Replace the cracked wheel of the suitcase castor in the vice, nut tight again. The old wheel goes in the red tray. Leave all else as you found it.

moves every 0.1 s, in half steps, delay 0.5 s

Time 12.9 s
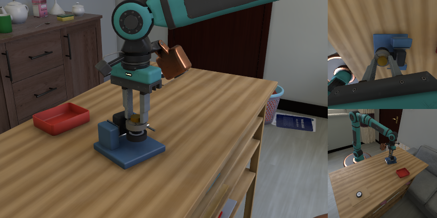C525 R485594442500600500417500556024

R502498499500370500500
R502498499501352502500
R502498500500348502500
R502498500500346502500
R502498500500346502500
R502498501499346502500
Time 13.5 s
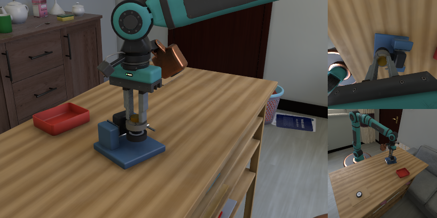C525 R485594442500600500405500532024

R503498499499346502500
R501498499499346501500
R502498499500346500500
R502498499500346500500
R502498500498346500500
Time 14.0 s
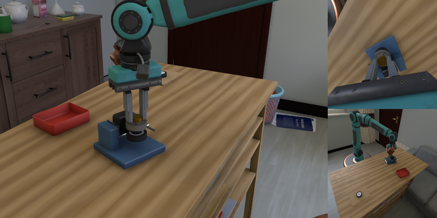C525 R485594442500600500424500435024

R502498500498346500500
R502498501498346499500
R502498501500346500500
R503498500500346500500
R503498500500346500500
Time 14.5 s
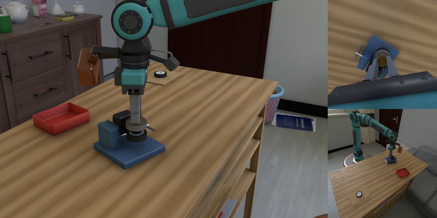C525 R485594442500600501518501402024

R502498499500346500500
R502498500500344500500
R502498500500344500500
R502498500500346500500
R502498501500346500500
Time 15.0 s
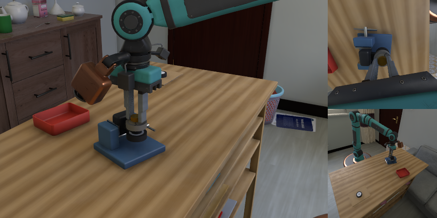C525 R485594442500600500594500466024

R502498501500354500500
R501498501500392500500
R502498499500436500500
hold
R502498499
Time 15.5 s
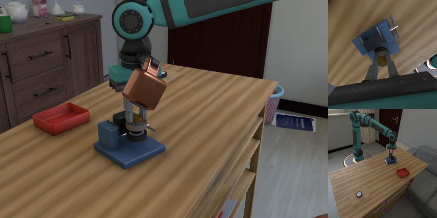C525 R485594442500600500577500564024

hold
hold
R502498499500500500510
R502498499500500500508
hold
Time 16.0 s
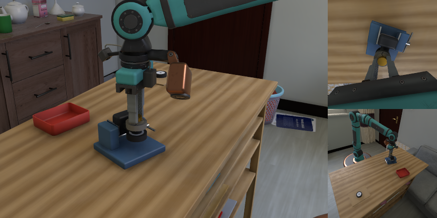C525 R485594442500600500529500596024

hold
R502498501500508500500
R502498501500548500500
R502498501500592500500
R502496499500628500500
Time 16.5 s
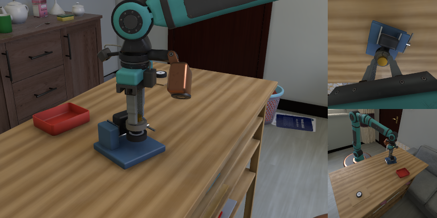C525 R485594442500600500528500596032

R502496499500644500500
R500496500500652500500
R502498501500654500500
R502498501499654502500
R502498501499654502500
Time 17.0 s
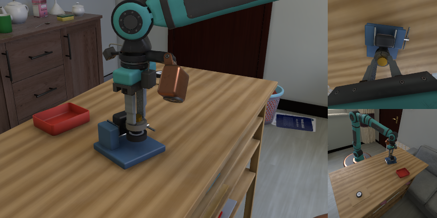C525 R485594442500600500561500579032

R502498500500654502500
R502498500500654500500
R503498501500654500500
R503498501500654500500
R503496500500654500500
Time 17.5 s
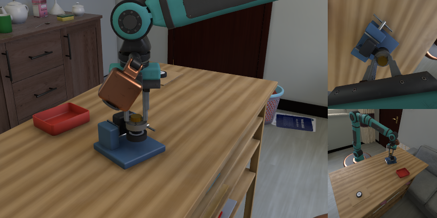C525 R485594442500600500599500488032

R503496500500654500500
R502496501500654500500
R502498500500654500500
R502498500500654500500
R502498500502654500500
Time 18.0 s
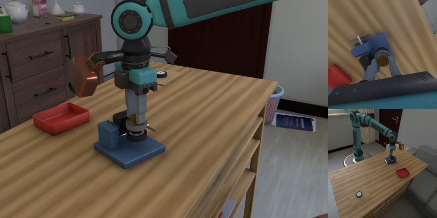C525 R485594442500600500540500408032

R502498499502654499500
R503498500502654499500
R501498501500654500500
R502498501500654500500
R502498501500654500500
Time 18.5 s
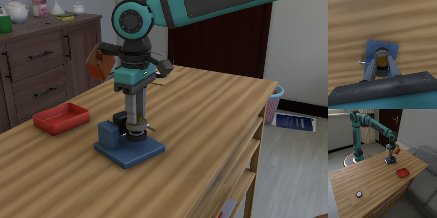C525 R485594442500600499441499420032

R502498500500654500500
R502498500500654500500
R502496499499648498500
R500496500499608498500
R500498500499564499500
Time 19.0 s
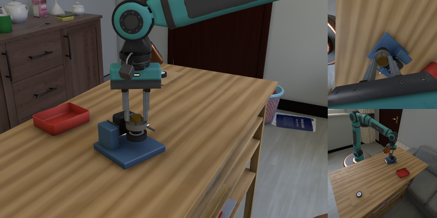C525 R485594442500600500401500511032

R502498501
R503498499500508500468
hold
hold
hold
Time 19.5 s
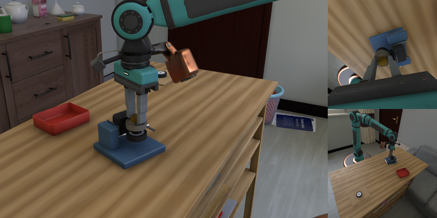C525 R485594442500600500444500583032

R502498501499492502500
R502498501499454502500
R502498501500408500500
R502498501500372500500
R503498500500356500500
R503498500501350502500
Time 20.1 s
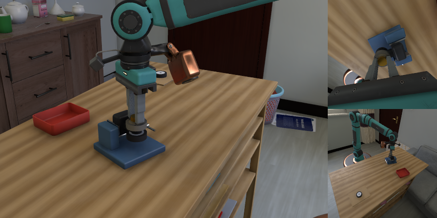C525 R485594442500600500447500584025

R503498501501346502500
R502498501500346502500
R502498500500346500500
R502498500500346500500
R502498501499346502500
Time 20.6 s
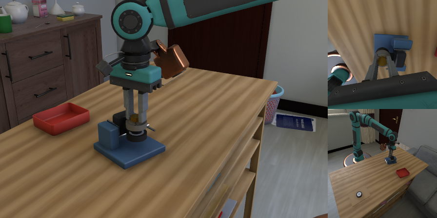C525 R485594442500600500406500533025

R502498501499346502500
R501498501499346501500
R501498502501346502500
R502498499501346502500
R502498500500346502500
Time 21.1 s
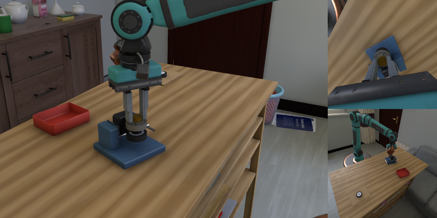C525 R485594442500600500424500435025

R502498500498346500500
R502498501498344499500
R502498501500344500500
R502498501500346500500
R502498499500346500500
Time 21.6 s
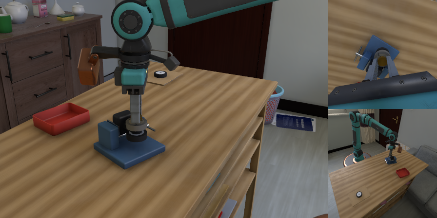C525 R485594442500600500518500402025

R502498499500346500500
R502498500500346500500
R502498500500346500500
R502498500500346500500
R502498501500346500500
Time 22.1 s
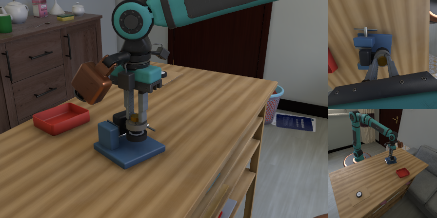C525 R485594442500600500594500466025

R503498499500352500500
R503498500500392500500
R503498501500436500500
hold
hold
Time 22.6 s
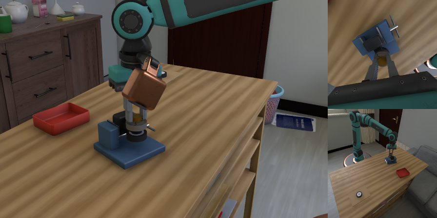C525 R485594442500600500577500564025

hold
hold
R502498499500500500510
R502498499500500500507
hold
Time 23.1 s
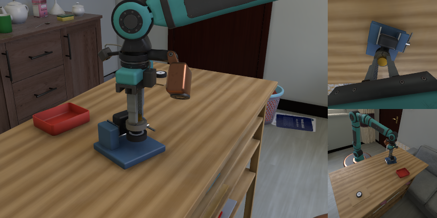C525 R485594442500600500529500596025

hold
R502496501500508500500
R502496501500546500500
R502496501500592500500
R502498499500628500500
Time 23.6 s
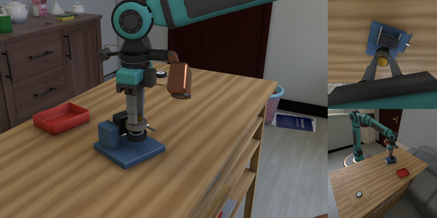C525 R485594442500600500528500596032

R502498499500646500500
R502498499500652500500
R502498501499654502500
R502498501499654502500
R502496501499654502500
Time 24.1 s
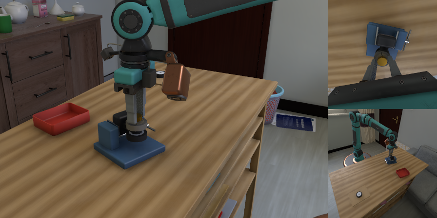C525 R485594442500600500553500584032

R502496500500654500500
R502496500500654500500
R503498501500654500500
R503498501500654500500
R503498500500654500500
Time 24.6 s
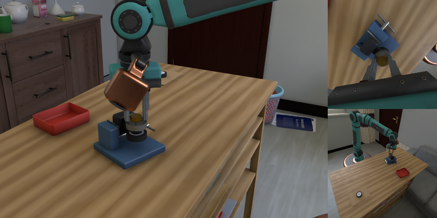C525 R485594442500600500600500498032

R503498500500654500500
R502498501500654500500
R502498500502654500500
R502496500502654500500
R502496500500654500500
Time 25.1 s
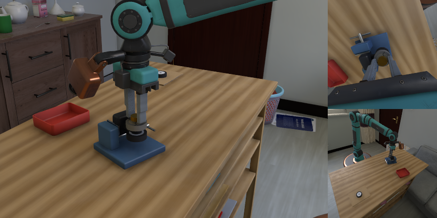C525 R485594442500600500549500413032

R502496499500654500500
R503498500500654500500
R501498501500654500500
R502498501500654500500
R502498501501654498500
